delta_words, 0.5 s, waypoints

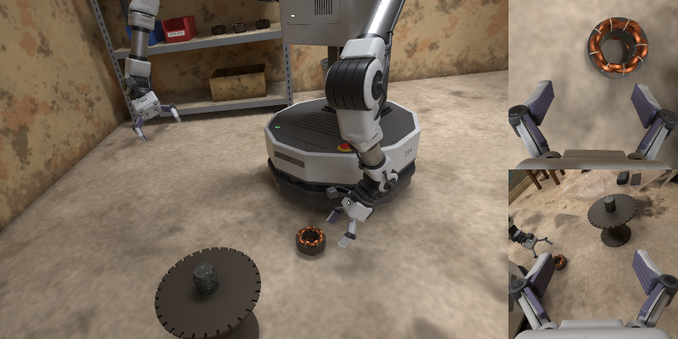R -305 306 798, 46 40 -79, -88 25 -39, 96. L 154 652 680, -57 82 -7, -6 4 100, 96. Camera 727, -7 51 86, 99 13 0

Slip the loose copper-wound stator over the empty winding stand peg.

R right 0 tipaway 0 L left 7 away 28 tipaway 2 cw 4 tipleft 4
